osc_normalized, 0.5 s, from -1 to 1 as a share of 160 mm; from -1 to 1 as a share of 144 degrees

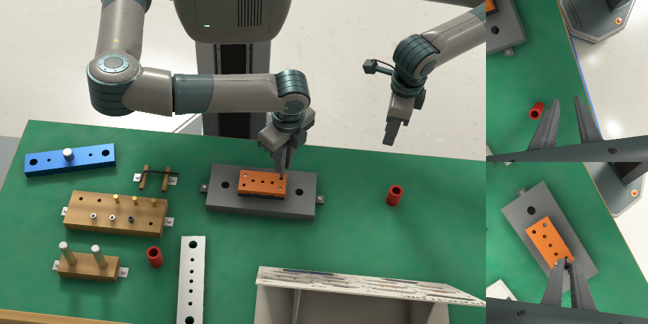R 505 111 968, 0 0 -100, -67 74 0, 12. L 435 367 987, 0 0 -100, -95 31 0, 28. Base. Camera 1268 0 2117, -56 1 -83, 2 100 0

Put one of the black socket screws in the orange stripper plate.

[0.007, -0.004, -0.064, 0.000, 0.000, 0.000, 1.00, 0.000, 0.000, 0.000, 0.000, 0.000, 0.000, 0.57, 0.000, 0.000, 0.000]
